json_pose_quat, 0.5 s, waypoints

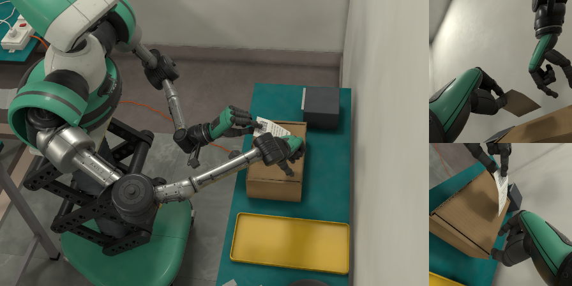R 638 -90 128, 33 0 -94, -1 100 0, 17, tips 15 25 124, 15 70 125, 7 44 74, -10 40 66, -21 39 59. L 533 14 164, 95 17 -25, -24 -8 -97, 0, tips 16 -42 124, 17 -53 125, 6 -45 63, -10 -43 55, -22 -42 50. Base. Camera 682 -970 1236, -18 64 -75, 98 17 -9
{"right": {"position": [0.638, -0.090, 0.128], "rotation": [0.170, -0.004, 0.985, 0.000], "gripper": 0.017, "thumb": [0.015, 0.025, 0.124], "index": [0.015, 0.070, 0.125], "middle": [0.007, 0.044, 0.074], "ring": [-0.010, 0.040, 0.066], "little": [-0.021, 0.039, 0.059]}, "left": {"position": [0.533, 0.014, 0.164], "rotation": [0.463, -0.616, 0.496, -0.400], "gripper": 0.000, "thumb": [0.016, -0.042, 0.124], "index": [0.017, -0.053, 0.125], "middle": [0.006, -0.045, 0.063], "ring": [-0.010, -0.043, 0.055], "little": [-0.022, -0.042, 0.050]}, "base": [0.000, 0.000, 0.000]}

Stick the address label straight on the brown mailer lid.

{"right": {"position": [0.638, -0.089, 0.128], "index": [0.015, 0.069, 0.125], "middle": [0.006, 0.043, 0.074]}, "left": {"position": [0.544, 0.002, 0.124], "rotation": [0.458, -0.616, 0.498, -0.403], "thumb": [0.016, -0.050, 0.121], "index": [0.018, -0.043, 0.122], "ring": [-0.010, -0.044, 0.055], "little": [-0.021, -0.041, 0.051]}}
